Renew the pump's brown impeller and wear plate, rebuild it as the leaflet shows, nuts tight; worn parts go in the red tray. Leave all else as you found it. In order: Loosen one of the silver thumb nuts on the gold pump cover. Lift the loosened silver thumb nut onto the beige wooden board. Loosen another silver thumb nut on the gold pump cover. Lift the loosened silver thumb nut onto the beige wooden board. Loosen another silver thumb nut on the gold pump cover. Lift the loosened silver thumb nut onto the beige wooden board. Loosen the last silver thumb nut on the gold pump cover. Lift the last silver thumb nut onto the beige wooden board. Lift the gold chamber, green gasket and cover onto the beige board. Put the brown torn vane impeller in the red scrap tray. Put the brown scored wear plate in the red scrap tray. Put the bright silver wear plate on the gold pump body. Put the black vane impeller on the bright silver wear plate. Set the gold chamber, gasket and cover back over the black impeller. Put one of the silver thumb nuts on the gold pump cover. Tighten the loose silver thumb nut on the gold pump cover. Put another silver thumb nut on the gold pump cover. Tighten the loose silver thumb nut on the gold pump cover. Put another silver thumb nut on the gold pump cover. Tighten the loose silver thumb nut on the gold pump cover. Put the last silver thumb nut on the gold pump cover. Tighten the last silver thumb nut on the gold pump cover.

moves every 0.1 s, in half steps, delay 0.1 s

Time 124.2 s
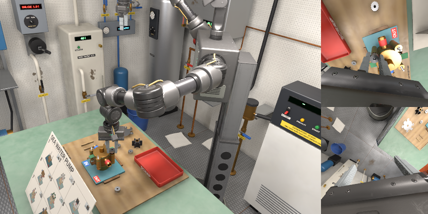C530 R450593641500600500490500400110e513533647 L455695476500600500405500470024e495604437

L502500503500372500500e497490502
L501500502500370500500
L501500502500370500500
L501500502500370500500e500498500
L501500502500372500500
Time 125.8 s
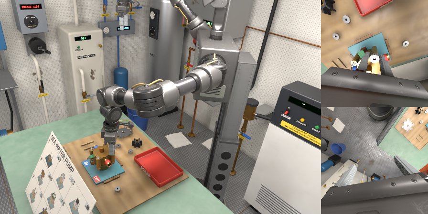C530 R450593641500600500490500400110e513532647 L455695476500600500478500402030e495602437

L501500502500630500500e496484505
L501500502500628500500
L500498500501630502500
L500498500501630502500
L500500500500630500500e496484505
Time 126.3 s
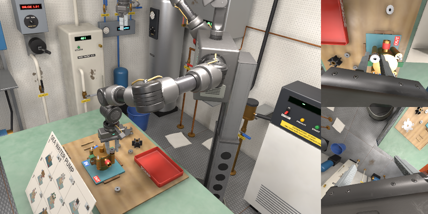C530 R450593641500600500490500400110e513533647 L455695476500600500403500478030e494599438

L500500500500628500500
L500500500500630500500
L500500500500630500500
L501500502500630500500e494484509
L501498502500630500500e496492505
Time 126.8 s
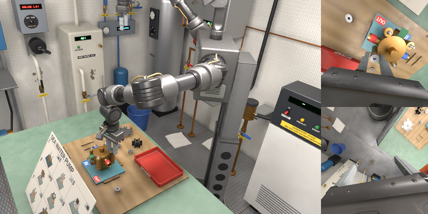C530 R450593641500600500490500400110e513533647 L455695476500600500438500578030e493595440

L500498500501630502500
L502500499501628502500
L502500499500630500500e500500500
L500500500500630500500
L500500500500630500500
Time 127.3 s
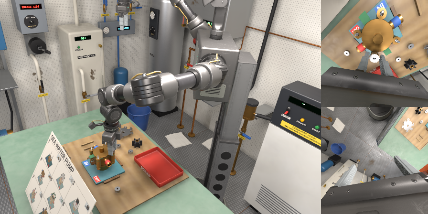C530 R450593641500600500490500400110e513533647 L455695476500600500543500590030e493595440

L500500500500630500500e502504496
L501500502500630500500
L500500500500630500500
L500498500500614500470
L500500500500530500500
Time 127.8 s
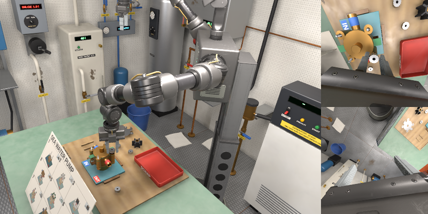C530 R450593641500600500490500400110e513533647 L455695476500600500600500500030e493594440

L500500500500438500500
L503500501500382500500
L503500501500370500500
L503500501500368500500e505512492
L503500501500368500500
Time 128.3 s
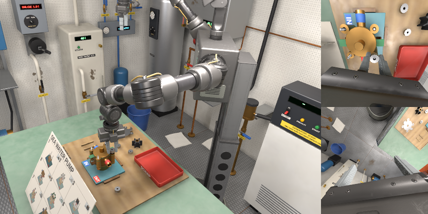C530 R450593641500600500490500400110e513533647 L455695476500600500581500559024e493597439

L503500501500368500500
L503500501500370500500e504512495
L503500501500370500500
L503500501500372500500
L503500501500370500500
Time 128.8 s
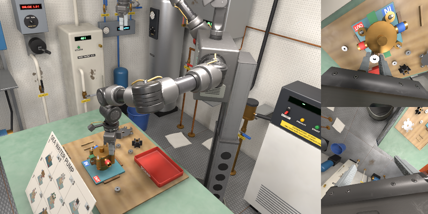C530 R450593641500600500490500400110e513532648 L455695476500600500482500598024e494601438

L503500501500370500500e504512495
L503500501500372500500
L501500502500370500500
L501500502500370500500e502506499
L501500502500370500500e498494501
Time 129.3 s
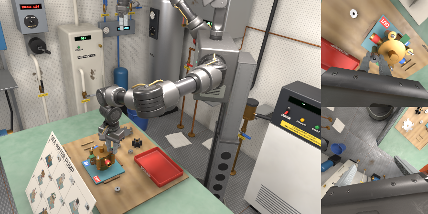C530 R450593641500600500490500400110e513533647 L455695476500600500403500526024e495604437

L501500502500370500500
L501500502500370500500e502500499
L501500502500370500500
L501500502500370500500e498494501
L501500502500370500500
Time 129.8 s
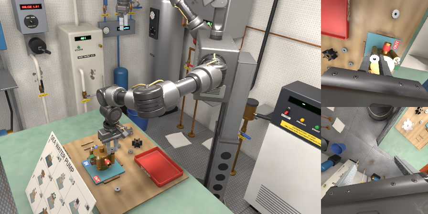C530 R450593641500600500490500400110e513533647 L455695476500600500435500424024e495603437

L501498502500370500500e497498499
L500496500500370500500
L500492500500380500500
L502494499500420500500
L502496499500466500500
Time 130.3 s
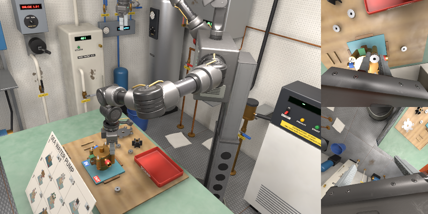C530 R450593641500600500490500400110e513533647 L455694476500600500536500407024e495604437

hold
hold
hold
L500478500500528500500e500472500
L501458502500558500500e500442500
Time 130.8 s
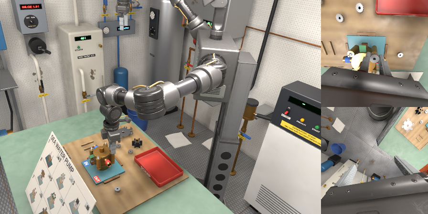C530 R450593641500600500490500400110e513533647 L455693476500600500537500407024e495603437

L509458499500588500500e503438501
L522476493500604500500e512462493
L542500483500612500500e527486476
L557520474500614500500
L573538466500612500500
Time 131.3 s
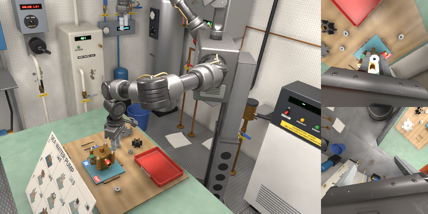C530 R450593641500600500490500400110e513533647 L462689473499600500452500412024e500595433

L582552465500614500500
L580564466500614500500
L570570473500614500500
L551574480500614500500
L530574488500614500500
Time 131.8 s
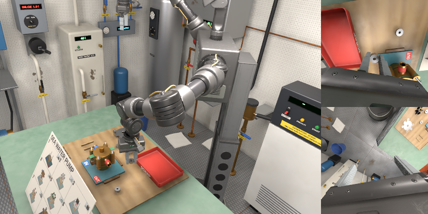C530 R450592641500600500490500400110e513533647 L480705466500600501400500492024e511604424

L515574493500614500500
L506568499500614500500
L500556500501598502500
L500542500501578502500
L500526500499546503500
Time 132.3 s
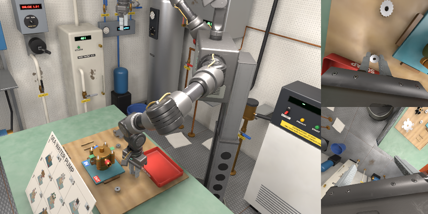C530 R450593641500600500490500400110e513533647 L482721465500600501430500571024e508611426

L501514502498520501510e499516503
hold
L500502500
hold
hold
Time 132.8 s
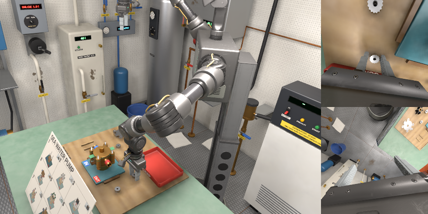C530 R450593641500600500490500400110e513533647 L482723465500600500436500577034e508613426

hold
L500476500
L500454500
L500432500
L501420502500500500540
L490410504500502500540
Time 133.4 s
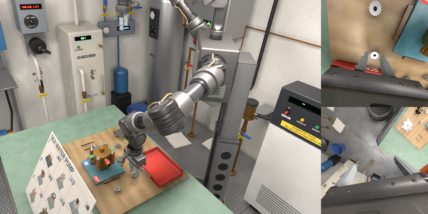C530 R450593641500600500490500400110e513533647 L482713465500600500436500577034e512607424

L478408507500502500540
L456410516502502499540e482454513
L437418523501502497540
L417434529499504498527
L407450532
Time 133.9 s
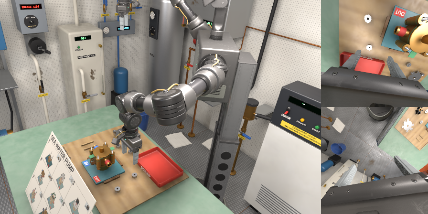C530 R450593641500600500490500400110e513533647 L472691468500600501437499578091e507597427

L404468535500502500500
L405482533500504500500
L414500528
L425512523e448498556
L445524518498502501500
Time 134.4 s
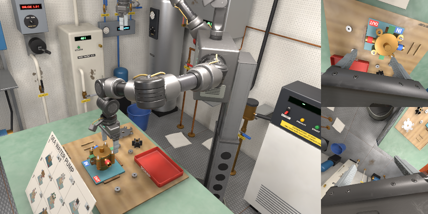C530 R450593641500600500490500400110e513533647 L449686476501600501439500580096e491595441

L465532512
L484542505
L496548500501500502500
L502548499
L500542500
